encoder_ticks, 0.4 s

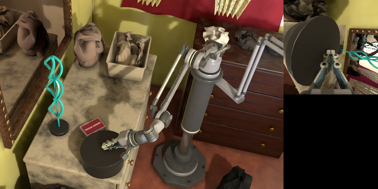R joints -23 64 125 -49 76 -11, 686 108 117, 51 -58 -64, 42 -49 77, 0. Camera 1225 914 1466, -46 -52 -72, -81 58 9
1782,2779,3473,1492,2917,1921,0

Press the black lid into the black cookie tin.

1783,2805,3492,1493,2917,1920,0
